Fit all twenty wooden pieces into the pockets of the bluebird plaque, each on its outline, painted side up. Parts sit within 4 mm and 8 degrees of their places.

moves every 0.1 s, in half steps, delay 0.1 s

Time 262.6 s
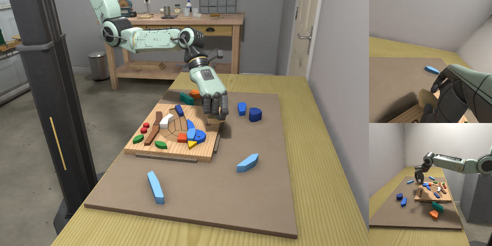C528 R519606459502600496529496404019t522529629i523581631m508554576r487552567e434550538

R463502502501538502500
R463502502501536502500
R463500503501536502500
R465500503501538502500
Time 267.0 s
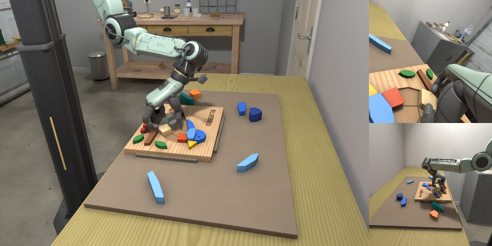C528 R478615461499600491405497468018t522530629i523581631m508554576r487552567e439547532

Rt500503499i501496499
R498502501t500499500i500500499
hold
Rt500498500i500501499
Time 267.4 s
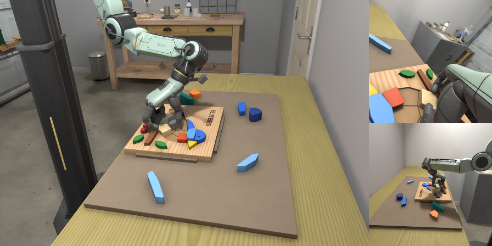C528 R478616461499600491405497468019t522529629i523581631m508554576r487552567e439547532

Rt500498500i500502500
Rt500498500i499503500m500500501r500499501
Rt500495500i499506500m500499506r500498506
R502496499t500496500i499506500m500499507
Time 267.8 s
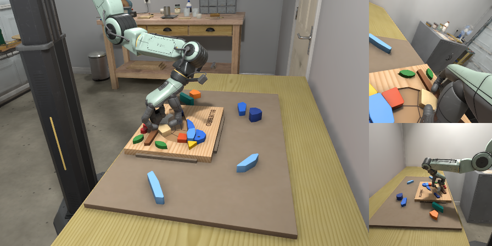C528 R478616461499600491405497468023t522526629i522584631m508554577r487551569e439547532

R500492500t500498500m500500507r500499506
R500478500m500500507r500499506
R500464500m500500506r500499506
R500460500m500499505
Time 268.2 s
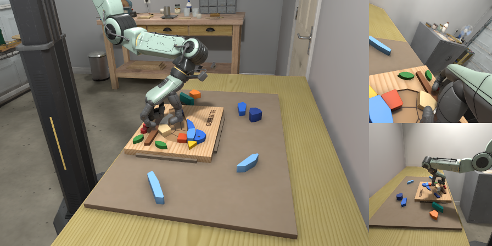C528 R478611461499600491405497468027t522524629i522589631m508553587r487549577e438547532

R500466500
R500478500r500500501
hold
hold
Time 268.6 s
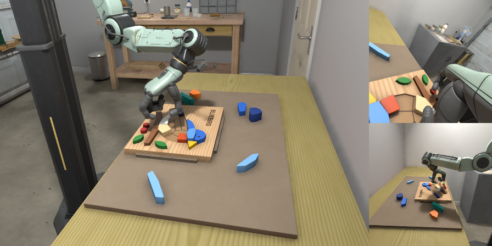C528 R478606461499600491405497468027t522524629i522589631m508552589r487549579e438547532

hold
Rt500499502i499502503
Rt500492511i498511513
Rt500479518i497525518
Rt499469516i499531513
Rt498473508i500520505
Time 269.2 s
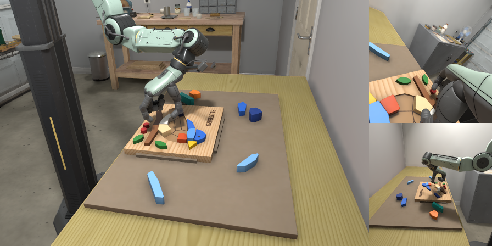C528 R478606461499600491405497468050t522511644i519608647m508552589r487549579e438547532

Ri501507501
Ri501504500
Rt499497499i500503499
hold
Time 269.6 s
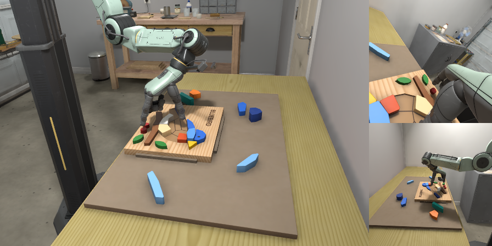C528 R478606461499600491405497468079t520489648i520624649m508552589r487549579e438547532

R501498502500498500500t499507501i499494501
R502494506500494500500t500511501i500492500
R504490513500486500500t500514501i500491500
R506490519500480500500t500512500
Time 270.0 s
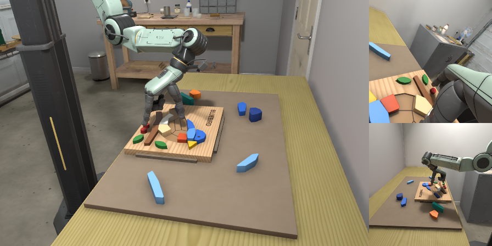C528 R479605462500600491407497465067t520497649i519614651m508552589r487549579e437548534

R506492525500474500500t500511500i500494499
R510496530501466502500t500511500i500493500
R510500532501464502500t500511500i500490500
R511502534500464500500t500511500i500490500
